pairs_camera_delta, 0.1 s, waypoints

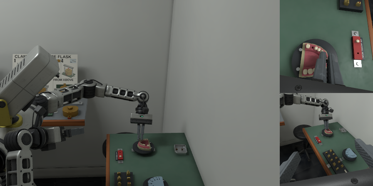R -251 138 1071, 46 1 89, 88 -17 -45, 110. L 2 227 1571, -7 97 -21, -100 -6 4, 5. Camera 975, 4 -90 -44

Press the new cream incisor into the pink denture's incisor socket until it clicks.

R: position x=+0 y=+0 z=+0 | L: position x=+0 y=+3 z=+1 rotation rx=+0.1 ry=-0.5 rz=-0.5 grip=-4
